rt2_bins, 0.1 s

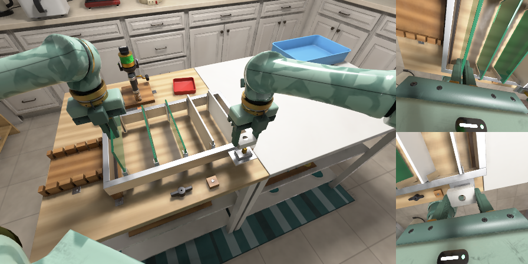R 492 -8 141, 1 1 -100, 64 -77 0, 55. L 363 336 177, 0 1 -100, 64 -77 0, 5. Base. Camera 133 5 542, 63 23 -74, 33 -94 -1

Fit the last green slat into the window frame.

0 128 128 128 128 128 128 150 128 128 118 128 128 128 255 128 128 128
